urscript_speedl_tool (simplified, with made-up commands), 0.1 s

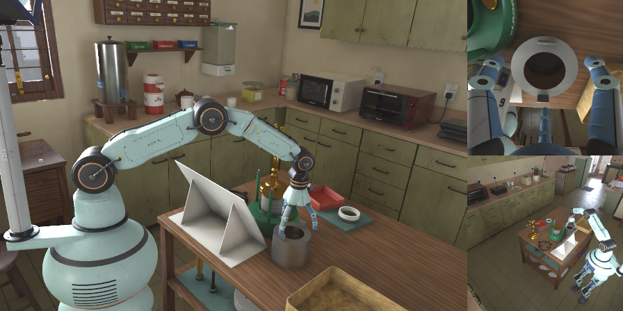R 251 697 1080, 0 100 -1, 30 -1 -95, 138, tips 0 -78 148, 67 38 149, -65 38 149. Base. Camera 846, 2 38 93, 100 -5 0

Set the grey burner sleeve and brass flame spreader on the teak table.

speedl(in_tool([0.004, -0.053, -0.200, 0.06, 0.26, 0.09]), a=5)
rq_move(34)
set_thumb([0.000, 0.000, 0.000])
set_index([0.000, 0.000, 0.000])
set_middle([0.000, 0.000, 0.000])
set_base([0.000, 0.000, 0.00])
